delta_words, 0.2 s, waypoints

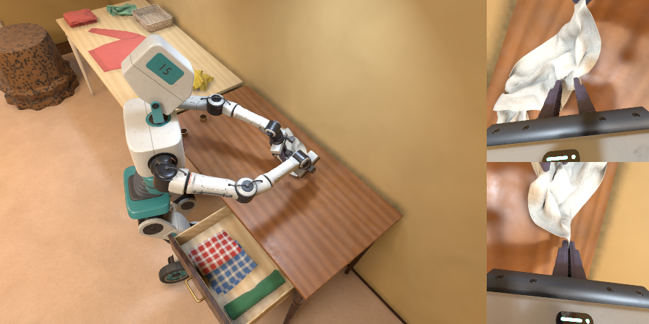R 394 1263 1008, 43 81 40, 64 -59 50, 2. L 270 1291 1108, 37 93 8, -31 21 -93, 27. Base. Camera 2118, 3 77 64, 100 -3 0

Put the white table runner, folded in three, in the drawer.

R tipaway 0 open 3 L down 7 tipaway 1 cw 2
